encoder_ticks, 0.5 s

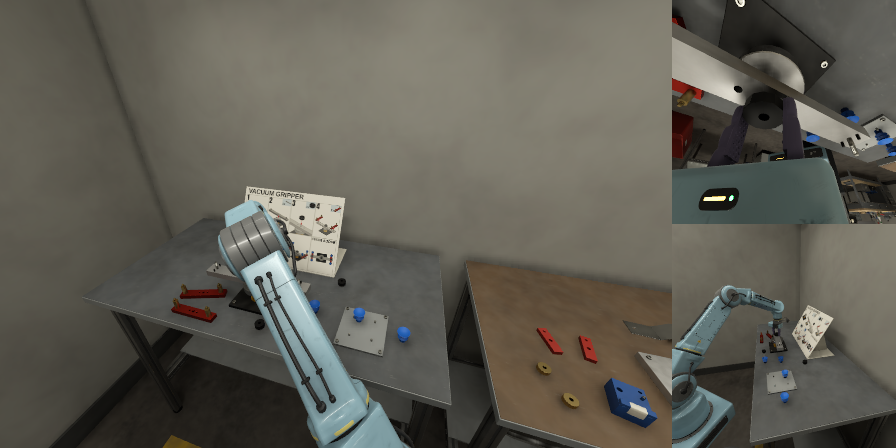R joints -5 48 -24 71 -2 77 147, 676 -89 114, -1 0 -100, -17 -99 0, 40. Torso joints 502. Base. Camera 11 128 665, 68 -54 -50, -62 -79 0
1996,2591,1772,2858,2020,2926,3722,40,502,0,0,2048

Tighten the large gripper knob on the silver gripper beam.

1995,2591,1772,2857,2020,2926,3723,56,502,0,0,2048
